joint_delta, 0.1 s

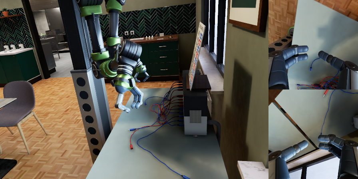R joints 46 -3 121 -34 -95 -115, 315 -537 320, 14 -6 -99, 47 88 1, 25, tips 0 -22 129, 12 20 131, -12 20 130. L joints 82 -28 105 38 -71 106, 167 388 105, -3 -14 -99, 96 27 -7, 24, tips 0 21 130, 12 -20 130, -12 -20 130. Torso joints 831. Base. Camera 511 -1210 679, -24 90 -36, 97 21 -11

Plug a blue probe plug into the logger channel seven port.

R506504492504504497501t500500500i500500500m500499500 L498492507500504499501t500500500i500501500m500500500 B500476500
